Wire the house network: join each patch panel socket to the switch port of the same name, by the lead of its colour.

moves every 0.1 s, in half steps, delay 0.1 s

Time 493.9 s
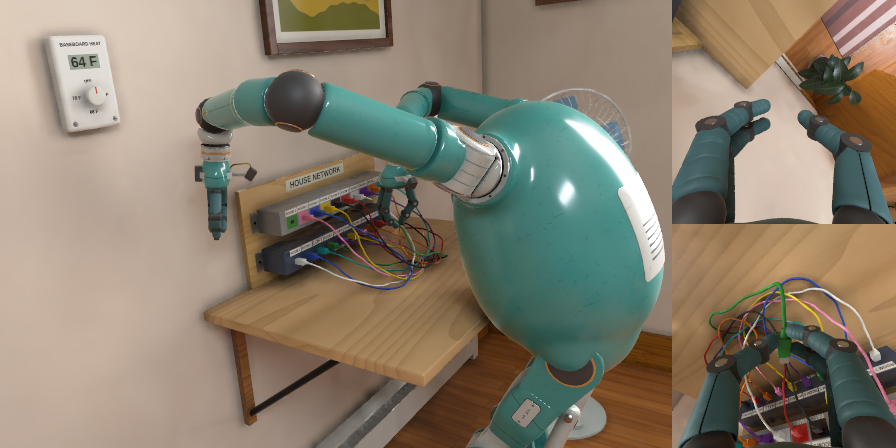C516 R527601590493599510411498455008t500487645i512510646m488514647e557534652 L431583540488599500516502401030t500524646i512477647m488477646e483517481

R441486424500468502500
R432484436500466502500
R421480467498468502500
R416476497498472502500
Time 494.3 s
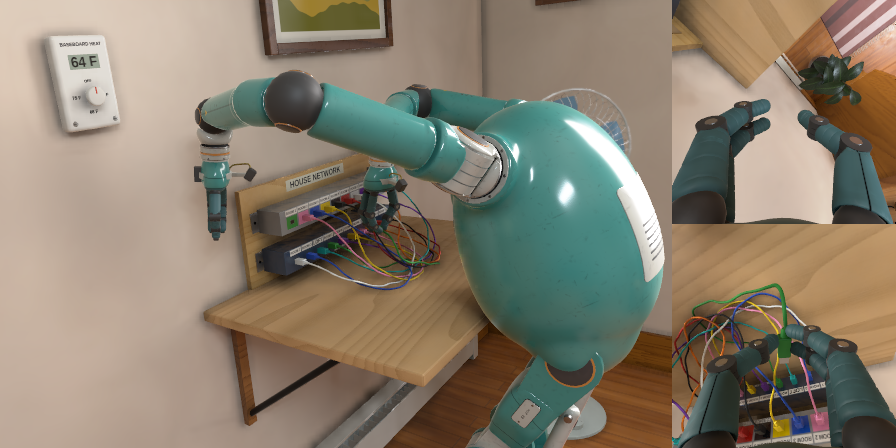C516 R514598574491599508425498434008t500487645i512510646m488514647e549535638 L431583539487599500516502401030t500524646i512477647m488477646e483517481

R419474523496476504500e498494492
R425474535496480504500
R427474542498484504500
R429478542498484502500
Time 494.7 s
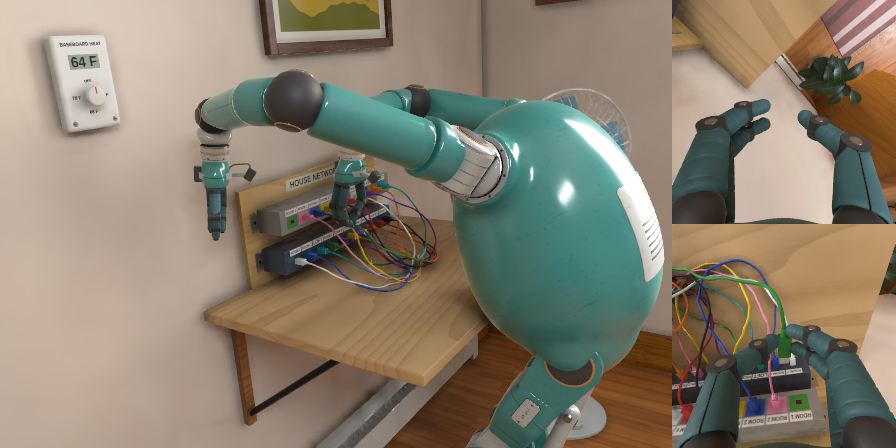C516 R496592579488599504437495423008t500487645i512510646m488514647e549535637 L431583539487599500516502401030t500524646i512477647m488477646e483516481

R429486542498484502500
R435500540498488502500
R447522536498492502500
R459538529500496502500
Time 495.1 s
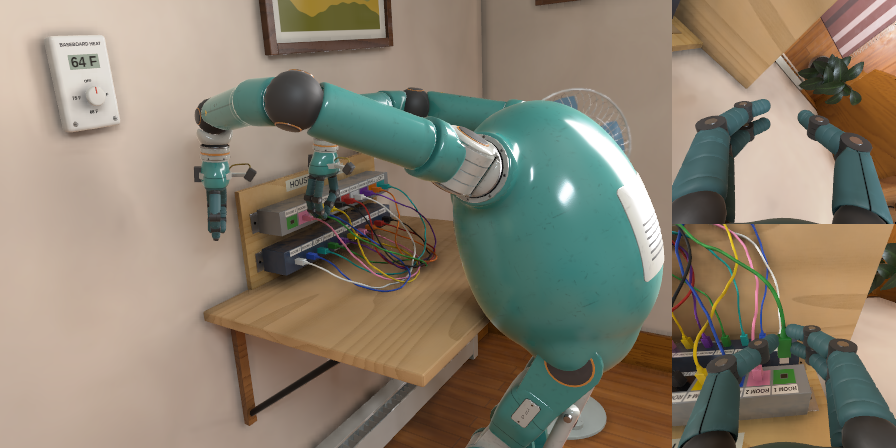C516 R482591588487599501445493417008t500487645i512510646m488514647e547538635 L431583539488599500516502401030t500524646i512477647m488477646e483516481

R465532525
R471518519
R482506513
hold
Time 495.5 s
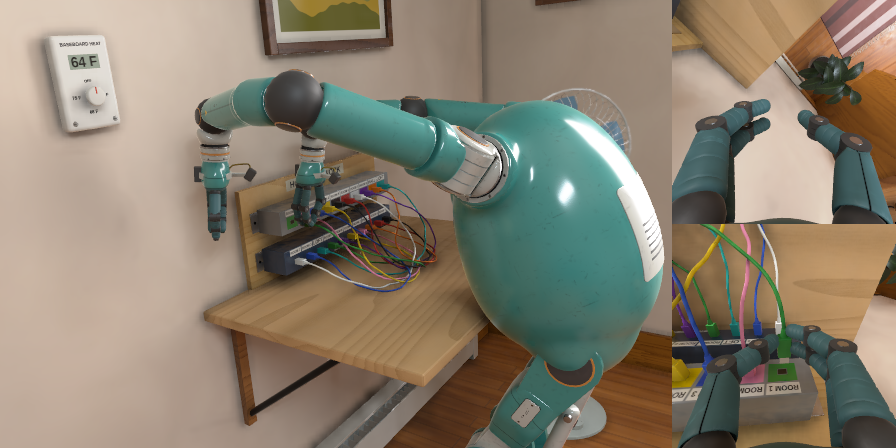C516 R475597593487599501446493416008t500487645i512510646m488514647e546542634 L431583539488599500516502401030t500524646i512477647m488477646e483516481

R500500500
hold
hold
hold
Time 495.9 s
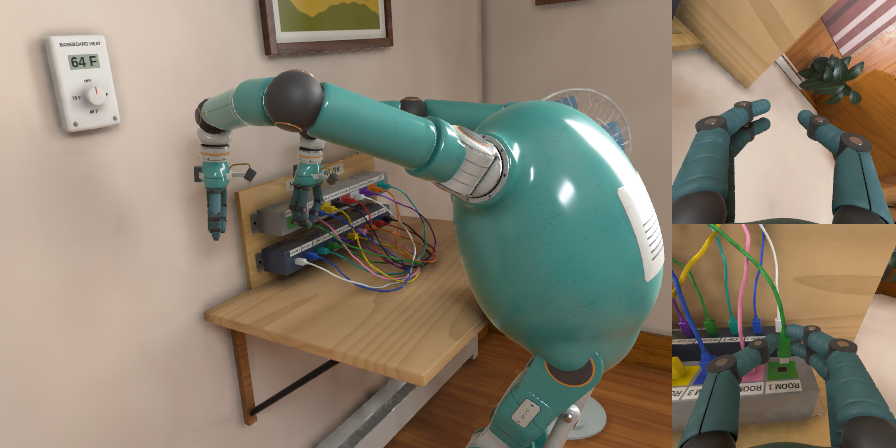C516 R475597593486599501446493416008t500487645i512510646m488514647e546542634 L431583539488599500516502401030t500524646i512477647m488477646e483516481

R496500504496500502500
R494500508494498502500
R492500510492498500500
R490500510492498500500
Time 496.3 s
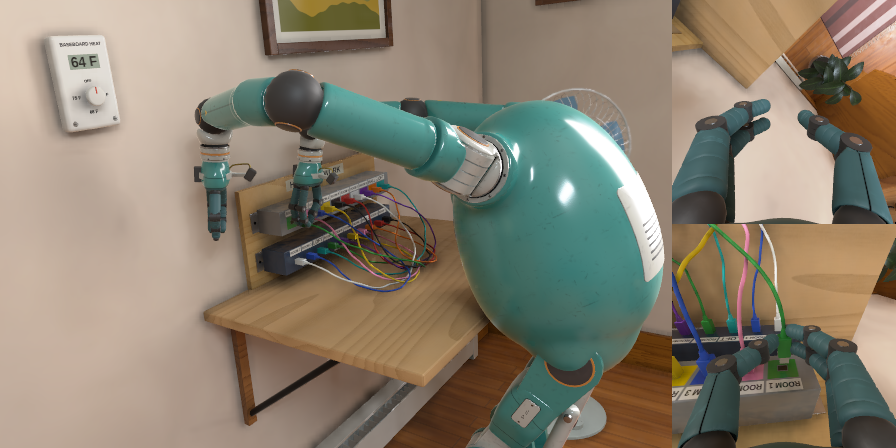C516 R474597594486599497446490416008t500487645i512510646m488514647e546543635 L431583539488599500516502401030t500524646i512477647m488477646e483516481

R490500508494498502500
R488498508
R486498510
R488500508
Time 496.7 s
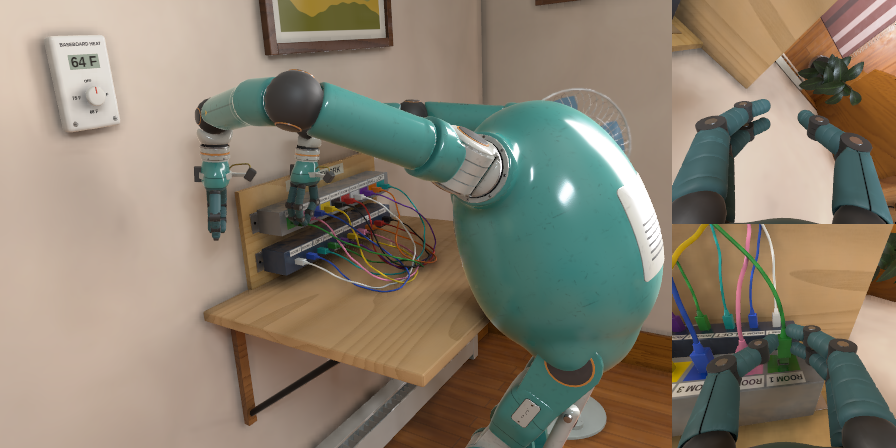C516 R471597596485599494447487416008t500487645i512510646m488513647e546544635 L431583539488599500516502401030t500524646i512477647m488477646e483516481

R490500506
hold
hold
hold
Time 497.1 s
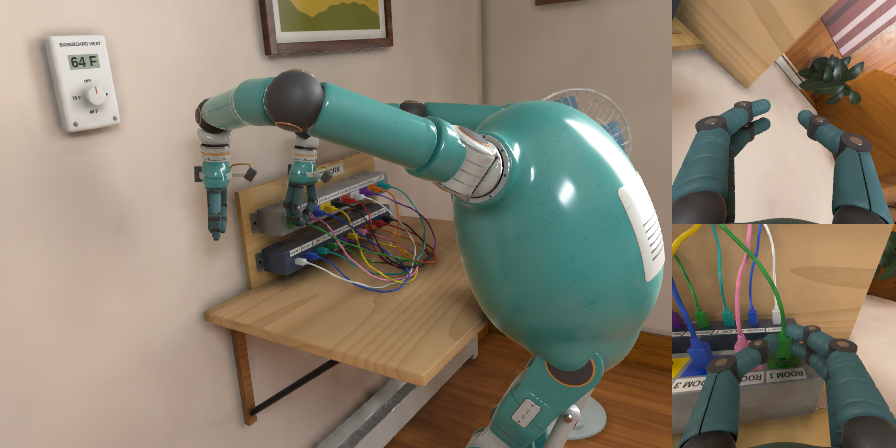C516 R470597597485599494447487416008t500487645i512510646m488513647e546544635 L431583539487599500516502401030t500524646i512477647m488477646e483516481

R490500506
R484500511
R480500515
R479500517
R480500515
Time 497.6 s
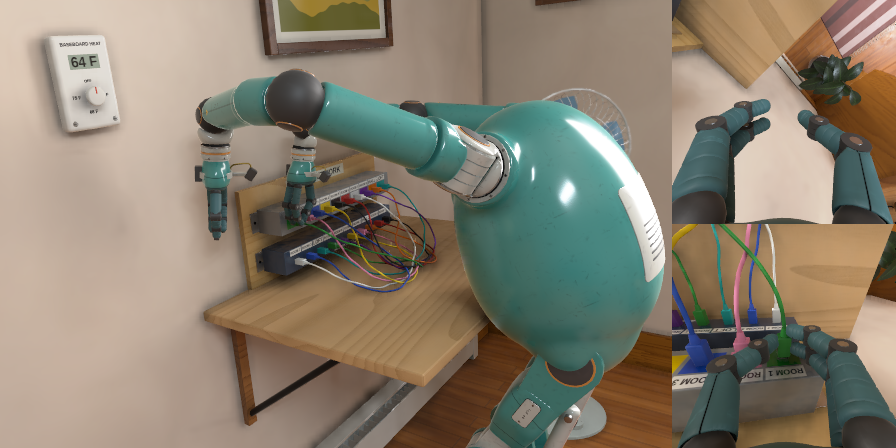C516 R469597598486599494447487416008t500487645i512510646m488513647e545544633 L431583539487599500516502401030t500524646i512477647m488477646e483516481

hold
hold
hold
R490500508e502492504
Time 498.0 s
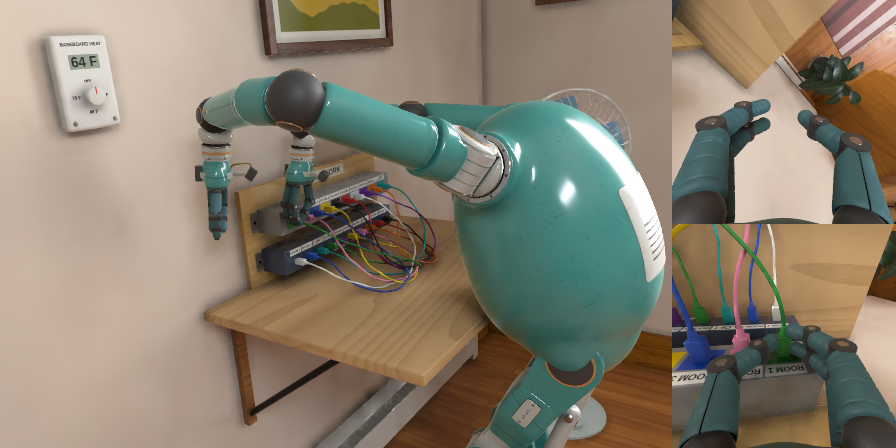C516 R469597598486599494448487416008t500486645i512510646m488513647e545544632 L431583539487599500516502401030t500524646i512477647m488477646e483516481

R496500504e504490508
R500500500
R502500498
R502500498
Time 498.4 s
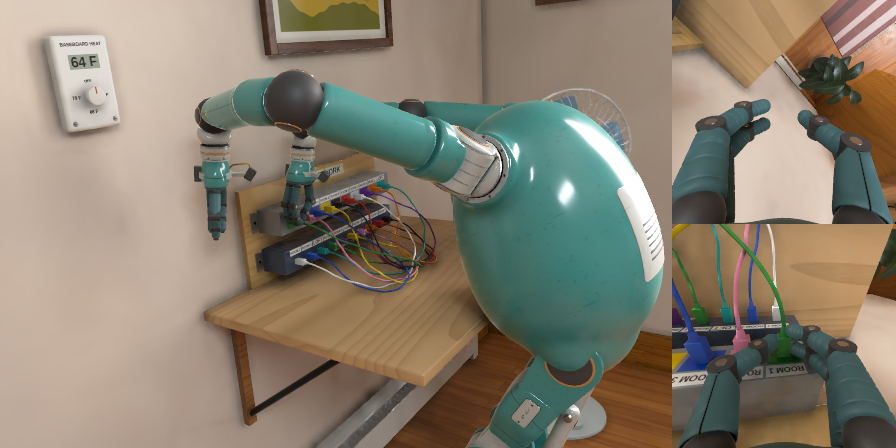C516 R469597598485599494447487416008t500486645i512510646m488513647e545543634 L431583539488599500516502401030t500524646i512477647m488477646e483517481

R502500498
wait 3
Rt500513494i500491496m500489495
Rt500504498i500500499m500497498
Rt500494500i500509500m500506499
Rt500490501i500512501m500509500
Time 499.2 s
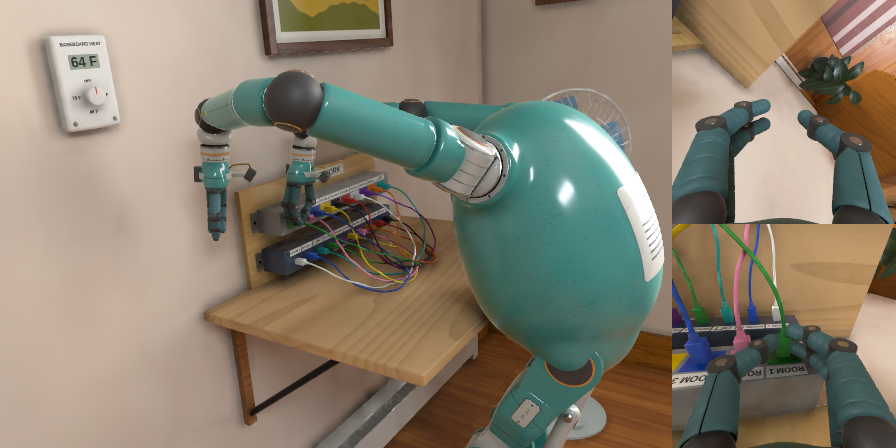C516 R469597598485599494447487416010t500486645i512511646m488514647e546543634 L431583539488599500516502401030t500524646i512477647m488477646e483517481

Rt500490501i500512501m500509500
Rt500494500i500506500m500505500
Rt500498500m500502500
hold
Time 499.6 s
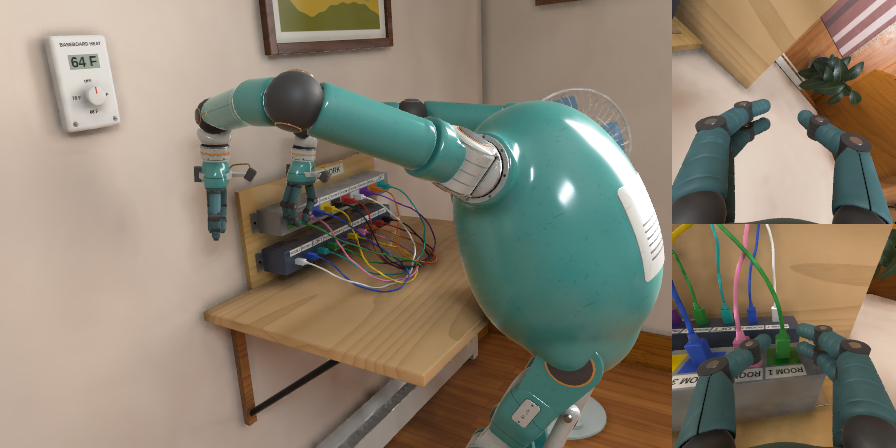C516 R469597598485599494447487416029t500476645i512522646m488523646e546543634 L431583539488599500516502401030t500524646i512477647m488477646e483517481

hold
hold
R504488500
R512466498
R528448493
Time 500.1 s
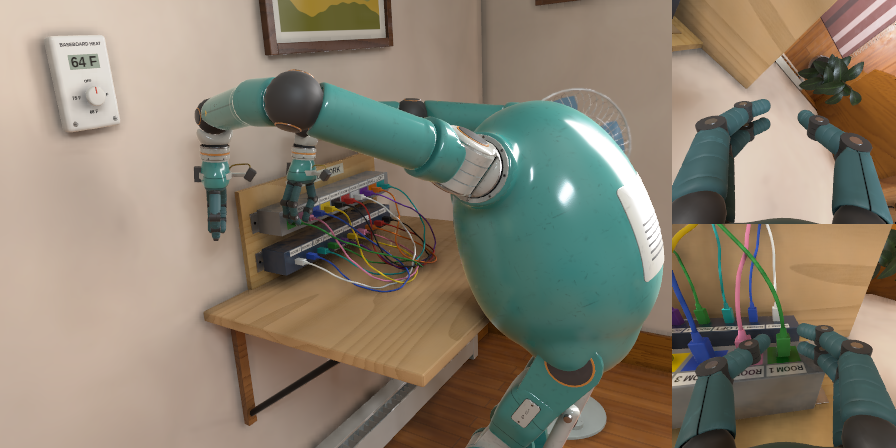C516 R470593597485599494447487416029t500476646i512522646m488523646e546541635 L431583539488599500516502401030t500524646i512477647m488477646e483517481

R546442486
R564446486
R576456489e536468549
R584466497e542470555
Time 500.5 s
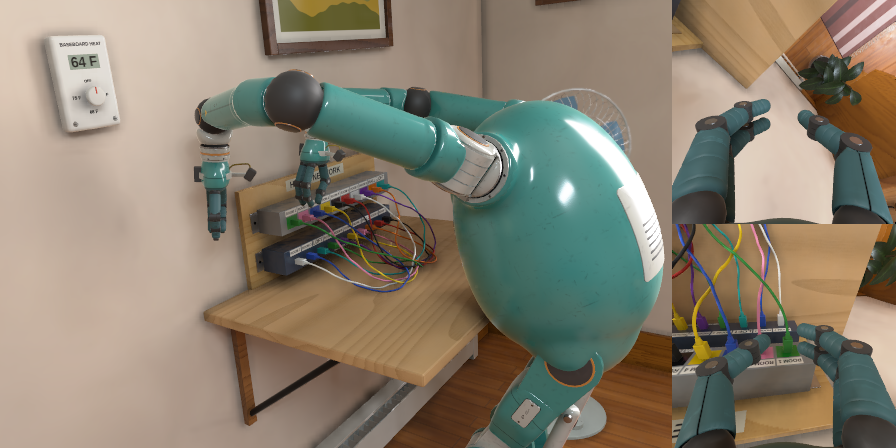C516 R483582595484599494447487416029t500476646i512522646m488523646e552534643 L431583539488599500516502401030t500524646i512477647m488477646e483517481

R588476505
R578484511
R560488510
R538494505
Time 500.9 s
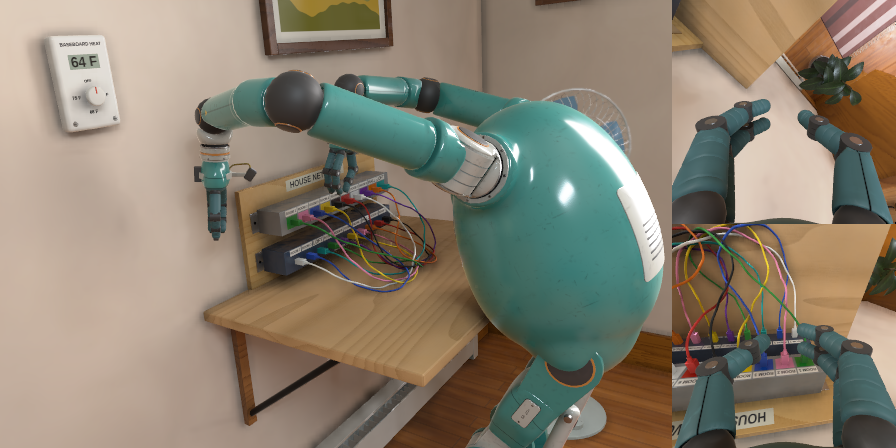C516 R500578597484599494447487416029t500476646i512522646m488523646e560531654 L431583539488599500516502401030t500524646i512477647m488477646e483517481

R516498501
hold
hold
hold
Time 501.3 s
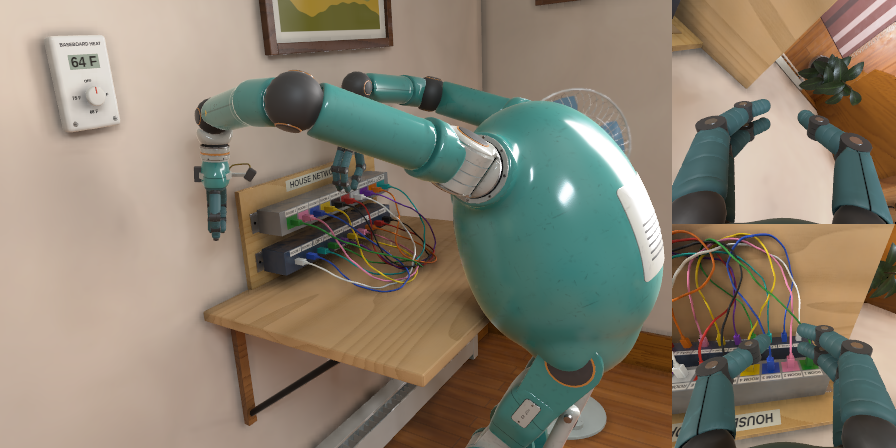C516 R502578597485599494447487416029t500476646i512522646m488523646e561531655 L431583539488599500516502401030t500524646i512477647m488477646e483517481

hold
hold
hold
hold
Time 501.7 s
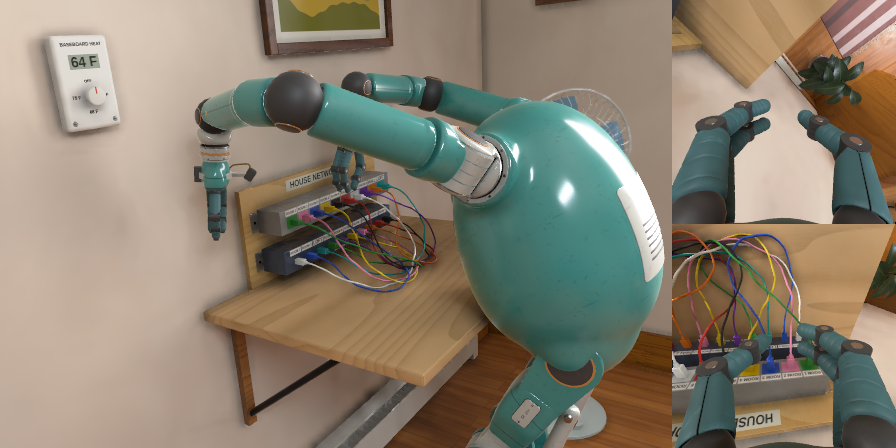C516 R502578597485599494447487416029t500476646i512522646m488523646e561531655 L431583539488599500516502401030t500524646i512477647m488477646e483517481

hold
hold
hold
hold
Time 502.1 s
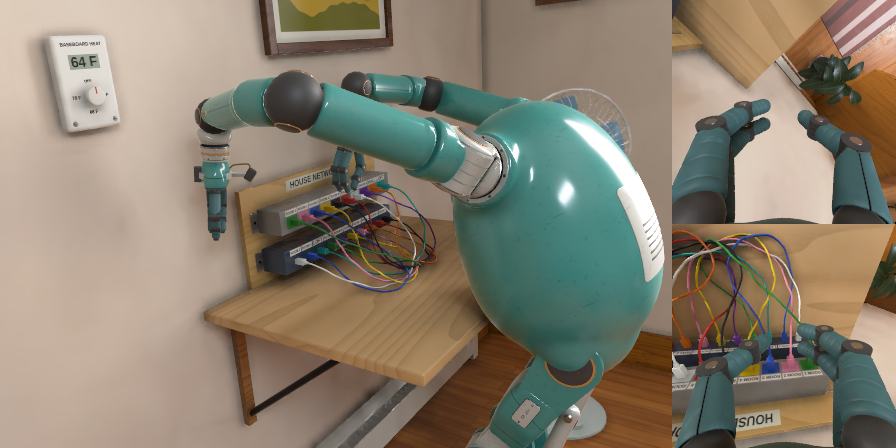C516 R502577597485599494447487416029t500476646i512522646m488523646e561531655 L431583539488599500516502401030t500524646i512477647m488477646e483517481

done
